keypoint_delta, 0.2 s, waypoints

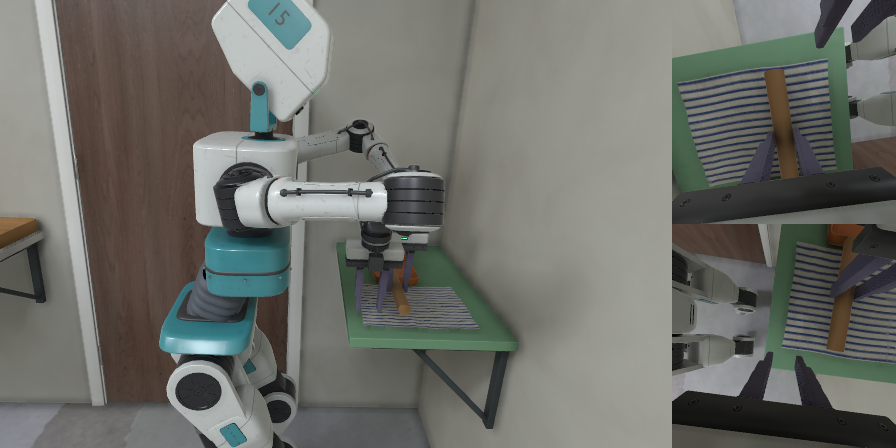R 107 478 898, 0 99 13, 100 0 4, 40. L 200 495 1046, 0 100 0, -100 0 -3, 32. Base. Camera 548, 2 29 96, 100 -6 0

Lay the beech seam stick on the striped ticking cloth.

R499500501500500499500500498 L500504500508500500488500500 B500500500
